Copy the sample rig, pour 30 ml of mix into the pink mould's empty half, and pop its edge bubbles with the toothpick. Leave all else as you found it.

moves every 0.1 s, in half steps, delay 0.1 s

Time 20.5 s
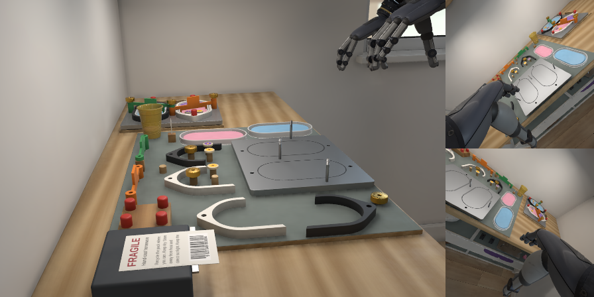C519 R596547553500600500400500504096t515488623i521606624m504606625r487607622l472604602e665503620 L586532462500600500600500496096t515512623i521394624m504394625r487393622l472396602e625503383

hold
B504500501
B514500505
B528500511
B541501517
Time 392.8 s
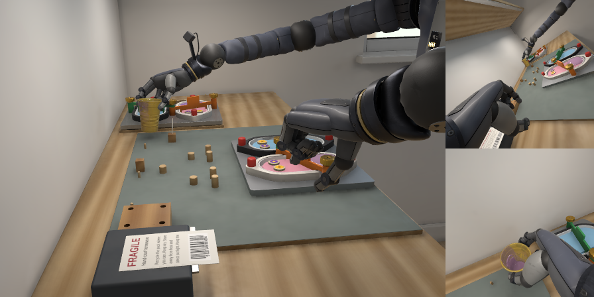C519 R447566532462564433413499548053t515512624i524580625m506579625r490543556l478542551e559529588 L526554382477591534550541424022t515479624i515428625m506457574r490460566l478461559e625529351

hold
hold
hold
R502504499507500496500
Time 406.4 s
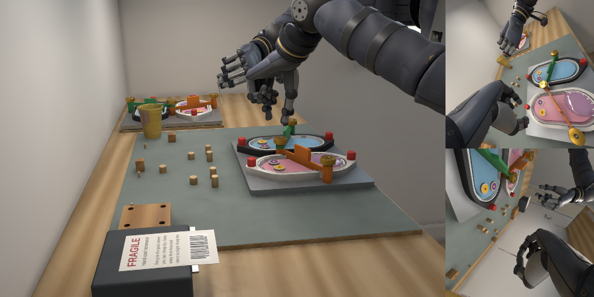C519 R493548504408538487516507402000t517539606i519551608m506544569r490541561l479540555e568509603 L523553447500600500556500417017t515476624i515431625m506457574r490460566l479461560e584533371

R500500500
hold
hold
R520504483
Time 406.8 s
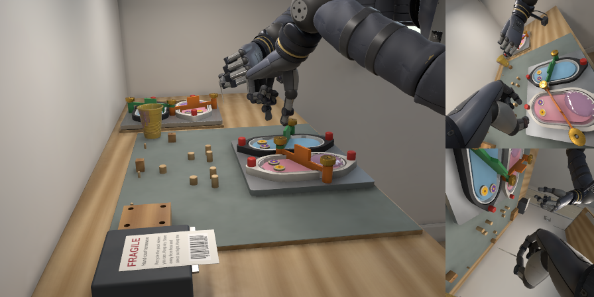C519 R494548504409538487517507402000t517539606i519551608m506544569r490541561l479540555e568509603 L523553447500600500556500417017t515476624i515431625m506457574r490460566l479461560e584533371

R541508465
R562512446500500497500
R576514435e473528468
R582516429
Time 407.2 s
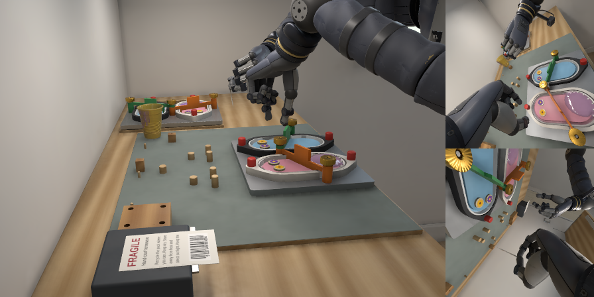C519 R501550497409539487517507402000t517539606i519551608m506544569r490541561l479540555e566513601 L523553447500600500556500417017t515476624i515431625m506457574r490460566l479461560e584533371

R582516429502500499500
R582516429
R580516431500498497500
R579516432
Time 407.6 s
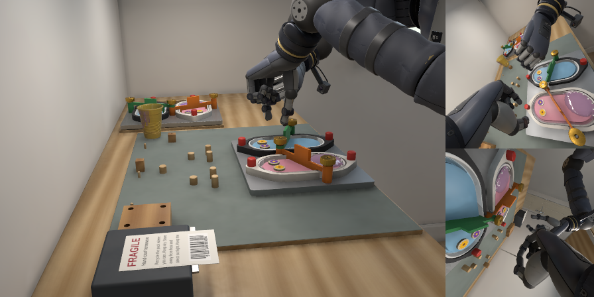C519 R519553482409540487517507402000t517539606i519551608m506544569r490541561l479540555e558520590 L523553447500600500556500417017t515476624i515431625m506457574r490460566l479461560e584534371

R574516436e465538419
R561518448502500499500
R544522462
R526536478
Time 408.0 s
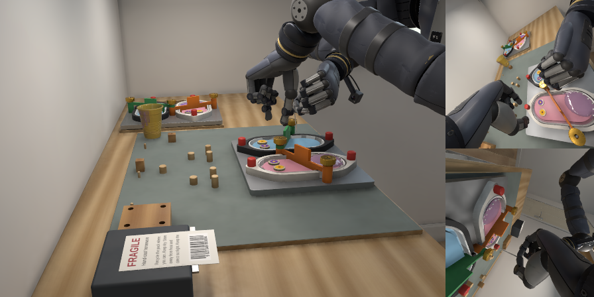C519 R534557468410541487518507402000t517539606i519551608m506544569r490541561l479540555e551529574 L523553447500600500556500417017t515476624i515431625m506457574r490460566l479461560e584534371

R513550491
R504550499
R500540500
R500530500
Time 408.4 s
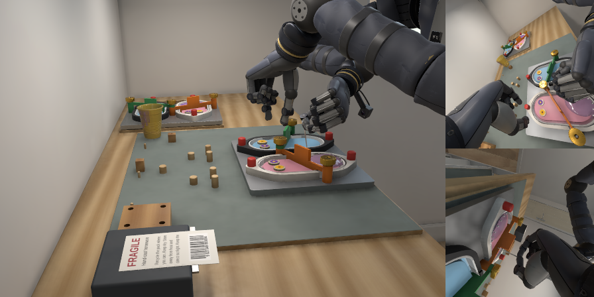C519 R538567465410541487518507402000t517539606i519551608m506544569r490541561l479540555e552538570 L523553447500600500556500417017t515476624i515431625m506457574r490460566l479461560e584534371

R500522500
R500514500
R501504502
R504500502
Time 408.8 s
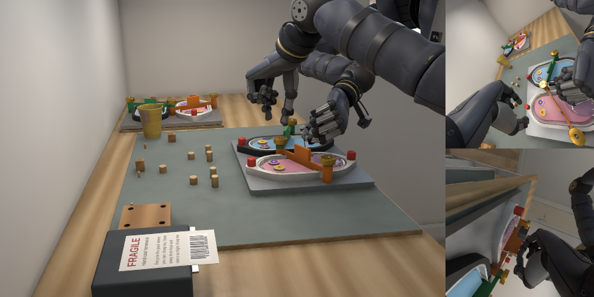C519 R538571465410541487518507402000t517539606i519551608m506544569r490541561l479540555e553540571 L523553447500600500556500417017t515476624i515431625m506457574r490460566l479461560e584534371

R510498502e499498498
R514500501e497500497
R514500501e500502497
hold
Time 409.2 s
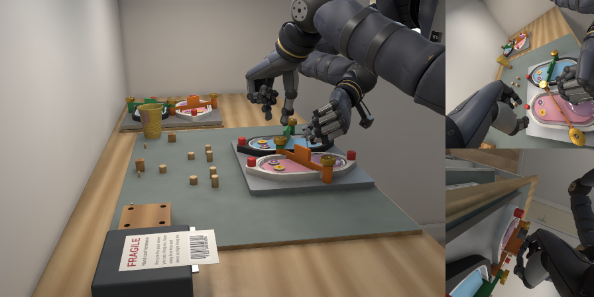C519 R540571465410541487518507402000t517539606i519551608m506544569r490541561l479540555e553540570 L523553447500600500556500417017t515476624i515431625m506457574r490460566l479461560e584534371

R504500502
R506500500
R508498501
R511498501
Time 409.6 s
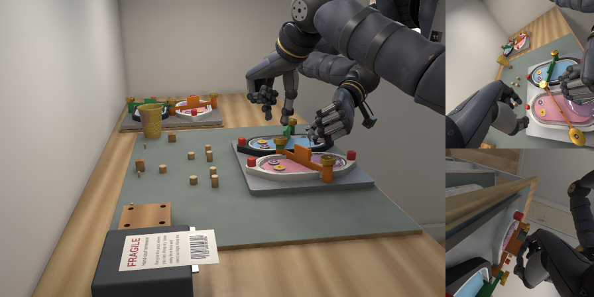C519 R541571465410541487518507402000t517539606i519551608m506544569r490541561l479540555e553541570 L523553447500600500556500417017t515476624i515431625m506457574r490460566l479461560e584533371

R513500502
R511500501
R511500501
R507500499
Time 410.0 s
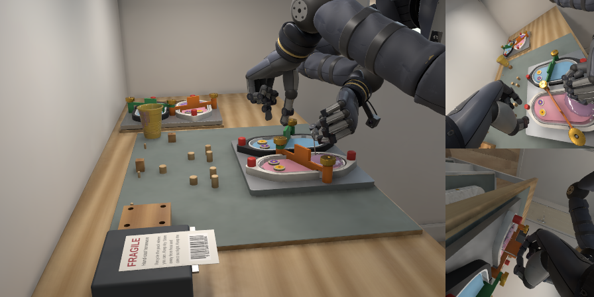C519 R544571466410541487518507402000t517539606i519551608m506544569r490541561l479540555e554542570 L523553447500600500556500417017t515476624i515431625m506457574r490460566l479461560e584533371

hold
R500502500
hold
R500500500
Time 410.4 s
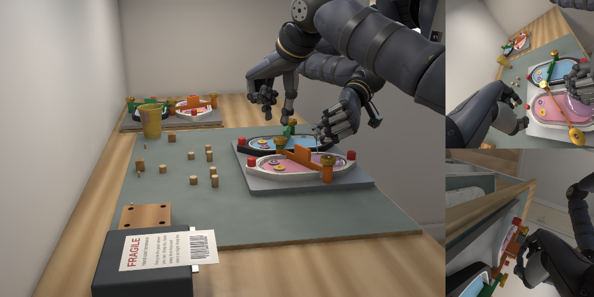C519 R545571466410541487518507402000t517539606i519551608m506544569r490541561l479540555e554542569 L523553447500600500556500417017t515476624i515431625m506457574r490460566l479461560e584533371

hold
hold
R506498500
R513498500
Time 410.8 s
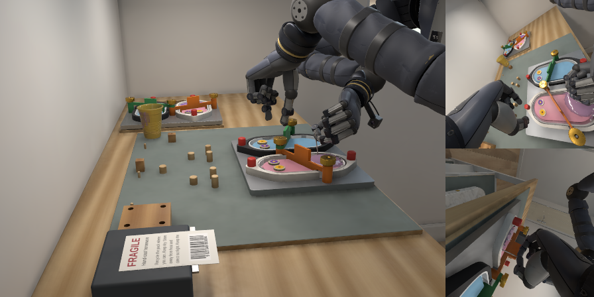C519 R545571466410541487518507402000t517539606i519551608m506544569r490541561l479540555e554542569 L523553447500600500556500417017t515476624i515431625m506457574r490460566l479461560e584533371

R516500497
R513500497
R509500498
R504502499
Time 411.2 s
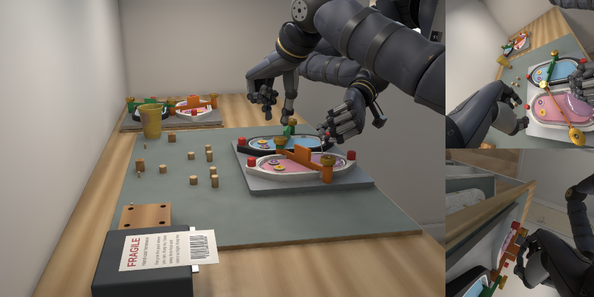C519 R547571465410541487518507402000t517539606i519551608m506544569r490541561l479540555e554544568 L523553447500600500556500417017t515476624i515431625m506457574r490460566l479461560e584533371

R506500498
R510500496
R515498493
R515500493
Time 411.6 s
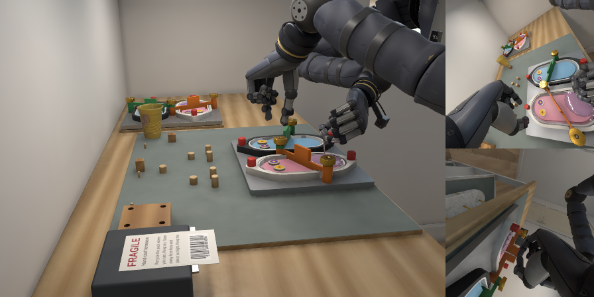C519 R549571465410541487518507402000t517539606i519551608m506544569r490541561l479540555e554545567 L523553447500600500556500417017t515476624i515431625m506457574r490460566l479461560e584533371

R509500495
hold
R505500496
R509500492
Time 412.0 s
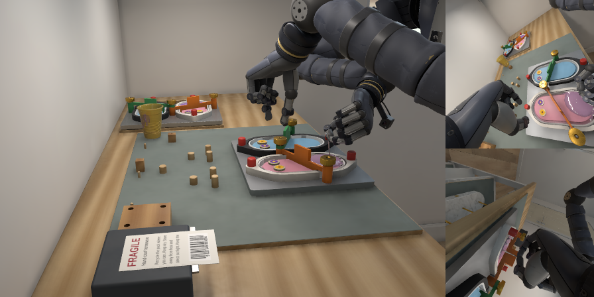C519 R551571463410541487518507402000t517539606i519551608m506544569r490541561l479540555e554546565 L523553447500600500556500417017t515476624i515431625m506457574r490460566l479461560e584533371

R509500489e496502483
R509500489e496502483
Re498502489
R503500497
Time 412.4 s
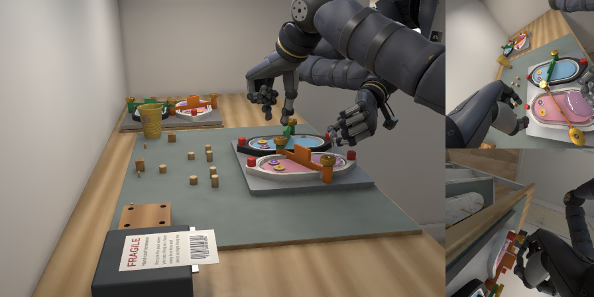C519 R552571461410541487518507402000t517539606i519551608m506544569r490541561l479540555e554547562 L523553447500600500556500417017t515476624i515431625m506457574r490460566l479461560e584533371

R503500495
R505500490
R505500488
R507498486
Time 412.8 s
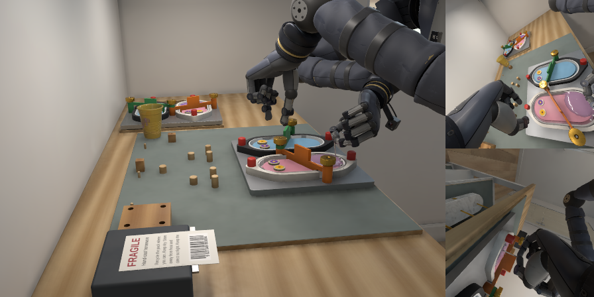C519 R553571460410541487518507402000t517539606i519551608m506544569r490541561l479540555e554548560 L523553447500600500556500417017t515476624i515431625m506457574r490460566l479461560e584533371

R503500492
hold
R502500496
R503498492
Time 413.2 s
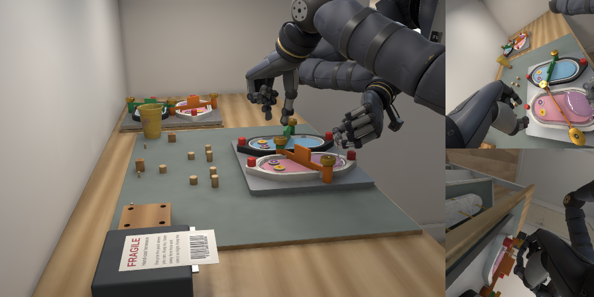C519 R554571458410541487518507402000t517539606i519551608m506544569r490541561l479540555e554548557 L523553447500600500556500417017t515476624i515431625m506457574r490460566l479461560e584533371

R504498489
R501500489
R501500489
R499500490
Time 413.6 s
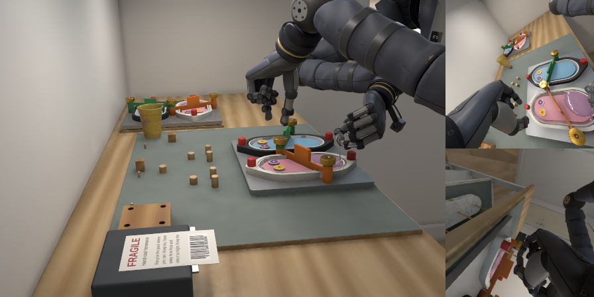C519 R554571456410541487518507402000t517539606i519551608m506544569r490541561l479540555e553549555 L523553447500600500556500417017t515476624i515431625m506457574r490460566l479461560e584533371

R500500494
R500500497
R500500494
R499500490
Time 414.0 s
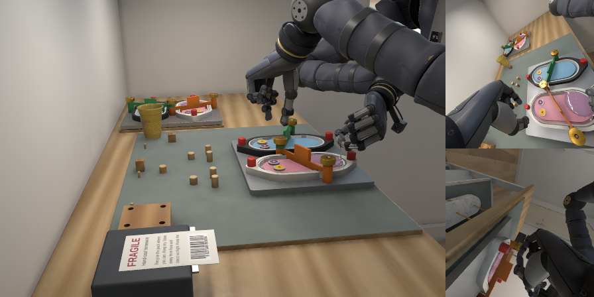C519 R555571455410541487518507402000t517539606i519551608m506544569r490541561l479540555e553549553 L523553447500600500556500417017t515476624i515431625m506457574r490460566l479461560e584534371

hold
R500498497
hold
hold
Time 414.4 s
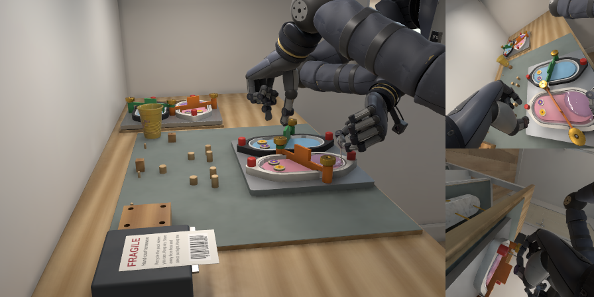C519 R554571453410541487518507402000t517539606i519551608m506544569r490541561l479540555e553550552 L523553447500600500556500417017t515476624i515431625m506457574r490460566l479461560e584534371

R498500494
R495500488
R495500488
R496500490
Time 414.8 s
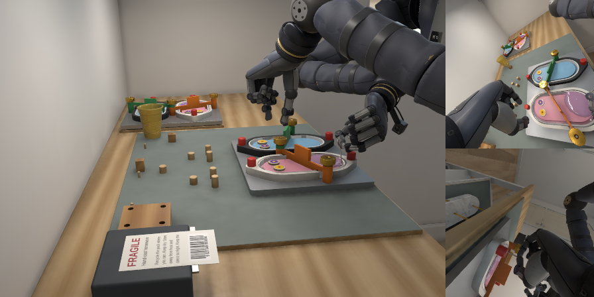C519 R554571452410541487518507402000t517539606i519551608m506544569r490541561l479540555e553550551 L523553447500600500556500417017t515476624i515431625m506457574r490460566l479461560e584534371

R498500494
hold
R500500500
R500498500
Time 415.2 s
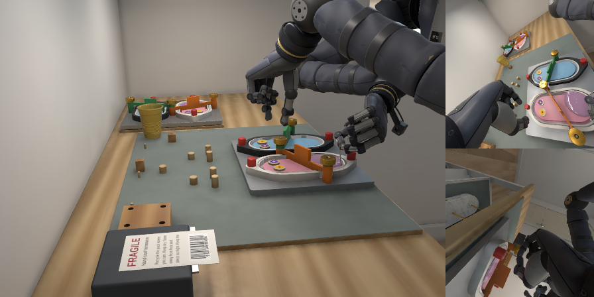C519 R553571451410541487518507402000t517539606i519551608m506544569r490541561l479540555e553550550 L523553447500600500556500417017t515476624i515431625m506457574r490460566l479461560e584533371

R500488500
R500474500e489484494
R500456500e485476489
R500446500e484472490
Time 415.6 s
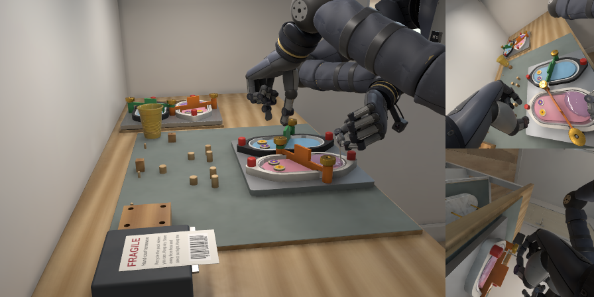C519 R553568451410541487518507402000t517539606i519551608m506544569r490541561l479540555e552548549 L523553447500600500556500417017t515476624i515431625m506457574r490460566l479461560e584534371

R492448509e486470502
R480456520e487470522
R462470536e491468550
R446482547e497466576
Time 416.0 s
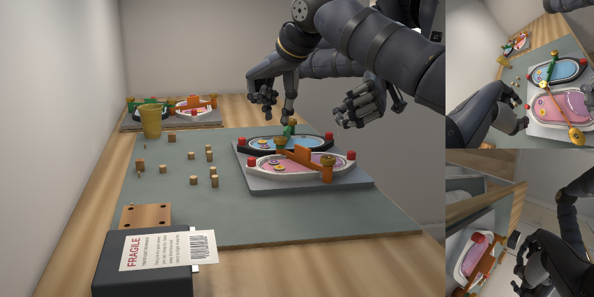C519 R551558452410541487518507402000t517539606i519551608m506544569r490541561l479540555e549542550 L523553447500600500556500417017t515476624i515431625m506457574r490460566l479461560e584533371

R432488559e507462600
R426490567e518458609
R421488571e525454608
R421490571e531454600
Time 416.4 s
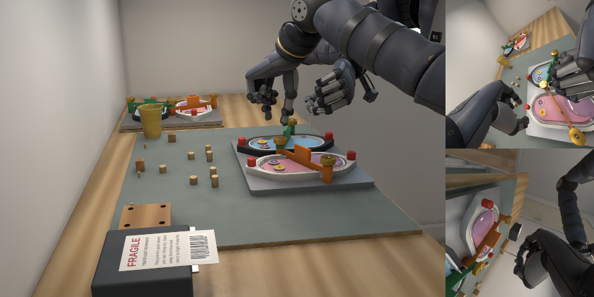C519 R538555464410541487518507402000t517539606i519551608m506544569r490541561l479540555e550534569 L523553447500600500556500417017t515476624i515431625m506457574r490460566l479461560e584533371

R421488571
R420488569
R420490569
R421490571
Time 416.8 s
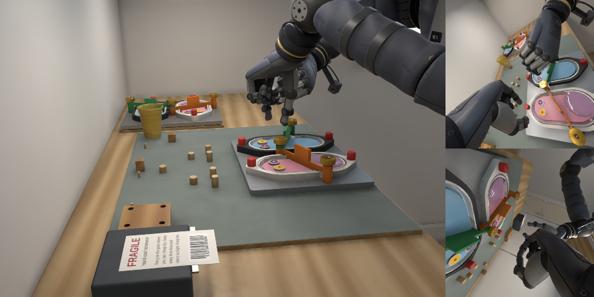C519 R520552480410541487518507402000t517539606i519551608m506544569r490541561l479540555e558524589 L523553447500600500556500417017t515476624i515431625m506457574r490460566l479461560e584534371

R421488571
R423488570
R429490561
R438492554
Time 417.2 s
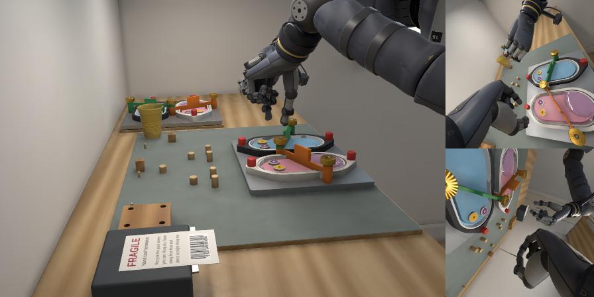C519 R503550495410541487518507402000t517539606i519551608m506544569r490541561l479540555e565516600 L523553447500600500556500417017t515476624i515431625m506457574r490460566l479461560e584534371

R459494535
R479496518
hold
hold
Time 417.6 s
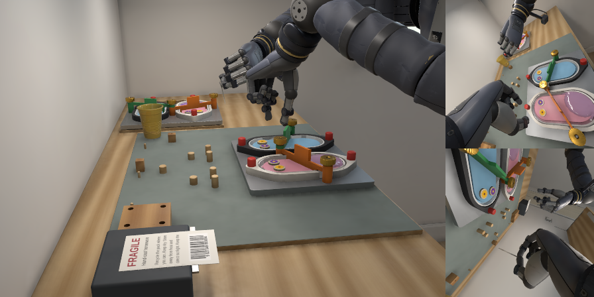C519 R494548503410541486518507402000t517539606i519551608m506544569r490541561l479540555e568510603 L523553447500600500556500417017t515476624i515431625m506457574r490460566l479461560e584534371

hold
hold
hold
R518502484
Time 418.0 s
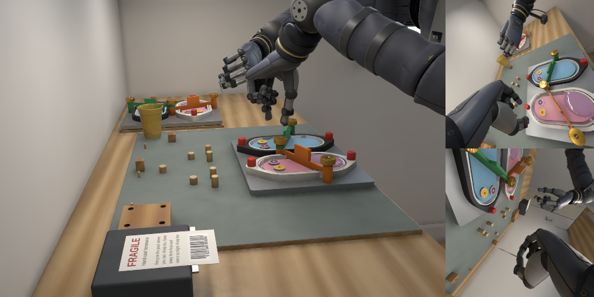C519 R494548504410541487518507402000t517539606i519551608m506544569r490541561l479540555e568510603 L523553447500600500556500417017t515476624i515431625m506457574r490460566l479461560e584534371

R537506466
R555508447e483530480
R567510434e475534471
R576510426e469540461
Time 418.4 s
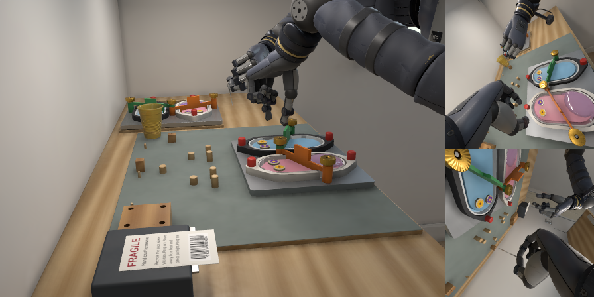C519 R501550497410542487518507402000t517539606i519551608m506544569r490541561l479540555e566514600 L523553447500600500556500417017t515476624i515431625m506457574r490460566l479461560e584534371

R576510426e465542451
R578510428e463542442
R578512428e461540433
R576512426
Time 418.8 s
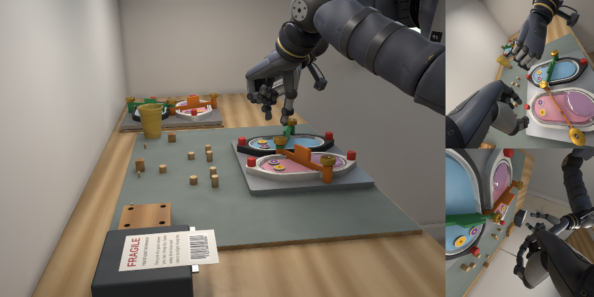C519 R517552481410541487518507402000t517539606i519551608m506544569r490541561l479540555e558523590 L523553447500600500556500417017t515476624i515431625m506457574r490460566l479461560e584533371

R576512426499500498500
R578512428
R576512429
R575510430e481538392
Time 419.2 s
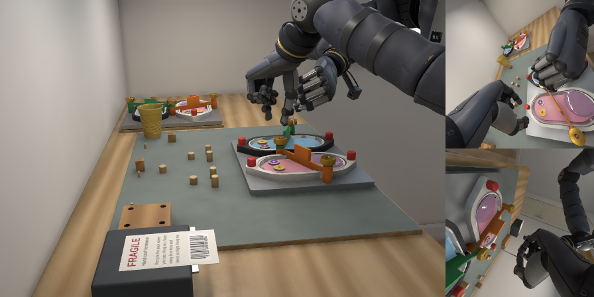C519 R533554465410542486518506402000t517539606i519551608m506544569r490541561l479540555e551533572 L523553447500600500556500417017t515476624i515431625m506457574r490460566l479461560e584534371

R570512431e489534393
R558516445e499532413
R543522461e506528439
R524536479
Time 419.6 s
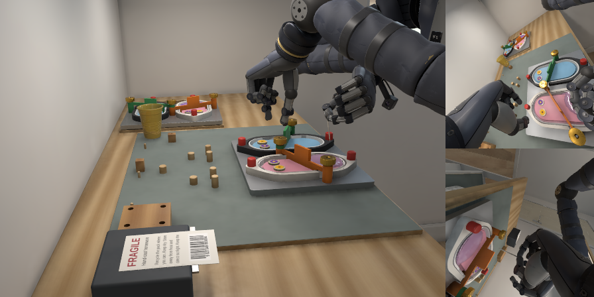C519 R548557451410542487518507402000t517539606i519551608m506544569r490541561l479540555e548541550 L523553447500600500556500417017t515476624i515431625m506457574r490460566l479461560e584533371

R511548491
R503546497
R500538500
R500530500
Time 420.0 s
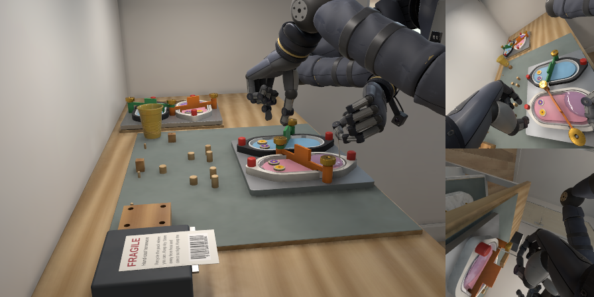C519 R551566448410542487518507402000t517539606i519551608m506544569r490541561l479540555e551547547 L523553447500600500556500417017t515476624i515431625m506457574r490460566l479461560e584534371

R500524500
hold
hold
hold
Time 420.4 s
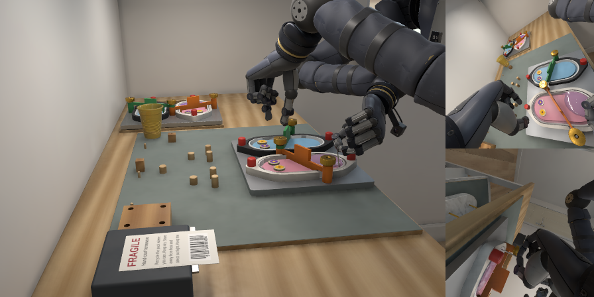C519 R552571448410542486518507402000t517539606i519551608m506544569r490541561l479540555e553549548 L523553447500600500556500417017t515476624i515431625m506457574r490460566l479461560e584534371

R500500500
hold
hold
R500486500
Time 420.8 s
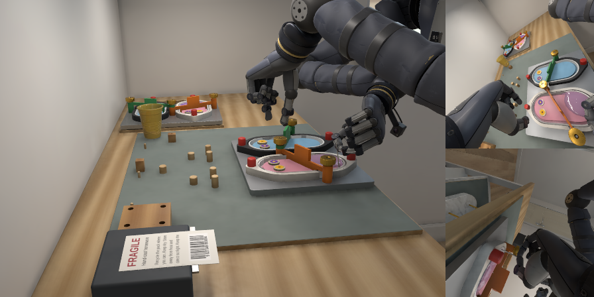C519 R551571448410542486518507402000t517539606i519551608m506544569r490541561l479540555e553549548 L523553447500600500556500417017t515476624i515431625m506457574r490460566l479461560e584534371

R500472500
R500456500e487476491
R500448503e484468490
R492448509
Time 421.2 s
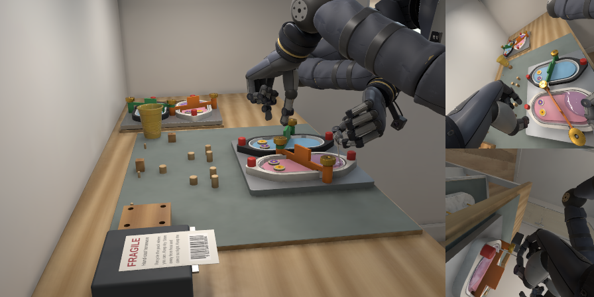C519 R551566448410542486518507402000t517539606i519551608m506544569r490541561l479540555e551547547 L523553447500600500556500417017t515476624i515431625m506457574r490460566l479461560e584534371

R480456520
R462470536
R447482551
R436488563
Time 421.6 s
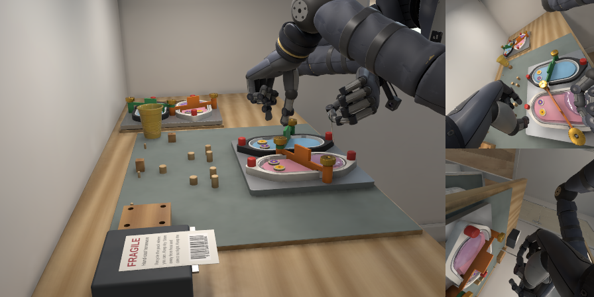C519 R547556452410542486518507402000t517539606i519551608m506544569r490541561l479540555e548540552 L523553447500600500556500417017t515476624i515431625m506457574r490460566l479461560e584533371

R427488571
R424490574e522454605
R424490574e528452600
R424490574e535454589
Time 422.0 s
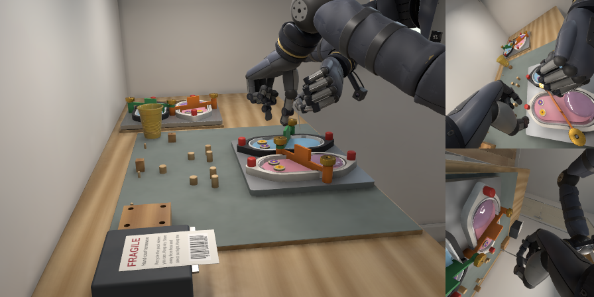C519 R532554467410542486518507402000t517539606i519551608m506544569r490541561l479540555e551532574 L523553447500600500556500417017t515476624i515431625m506457574r490460566l479461560e584534371

R424488574e538456581
R424488574e539458569
R422488572e537458558
R422488572e535458549
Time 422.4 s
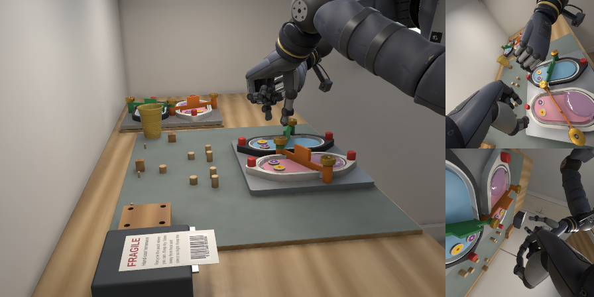C519 R516552483410542486518507402000t517539606i519551608m506544569r490541561l479540555e559522592 L523553447500600500556500417017t515476624i515431625m506457574r490460566l479461560e584534371

R425490573e531460539
R431490567e525462529
R441492557
R460494537
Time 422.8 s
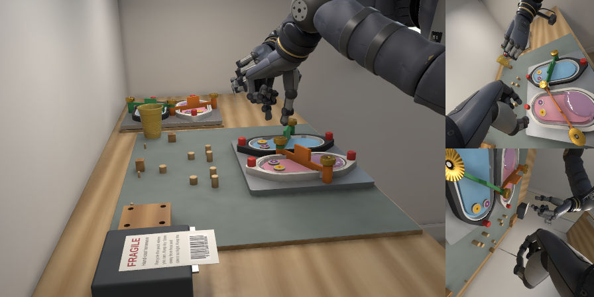C519 R498549500410542486518506402000t517539606i519551608m506544569r490541561l479540555e567512602 L523553447500600500556500417017t515476624i515431625m506457574r490460566l479461560e584533371

R482496519
R494498505
R498500501
hold
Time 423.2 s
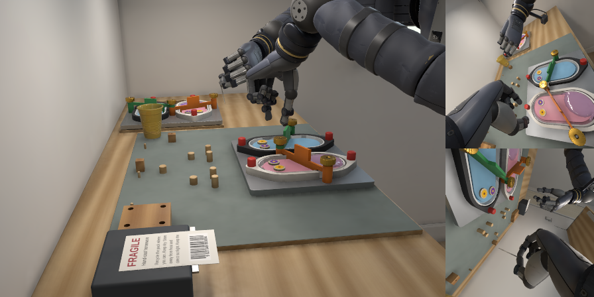C519 R494548504410542486518506402000t517539606i519551608m506544569r490541561l479540555e568510603 L523553447500600500556500417017t515476624i515431625m506457574r490460566l479461560e584533371

hold
hold
R480500507498506501500
R453500516498512501500
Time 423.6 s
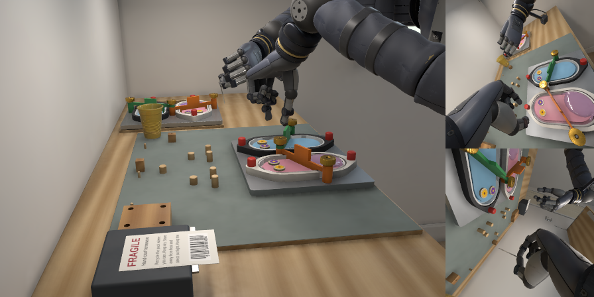C519 R494549504410542486518507402000t517539606i519551608m506544569r490541561l479540555e568510603 L523553447500600500556500417017t515476624i515431625m506457574r490460566l479461560e584533371

R430502526500518503500
R416500531498520504500
R411500532498522504500
R412502533498524504500
